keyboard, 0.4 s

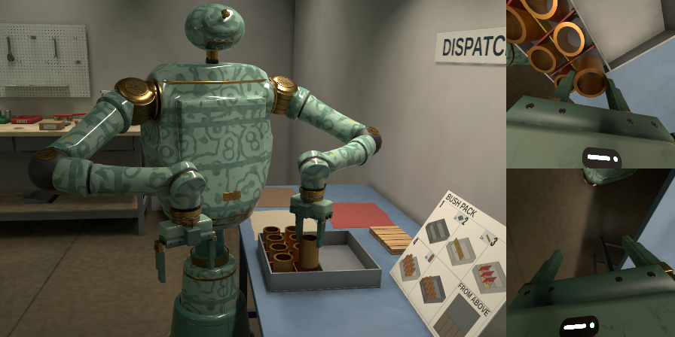R -145 479 943, 0 100 0, 84 0 54, 110. L 164 498 1174, -1 100 0, 77 1 -64, 56. Base. Camera 634, 0 24 97, 100 -1 0

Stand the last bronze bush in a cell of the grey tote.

L> f10 x10
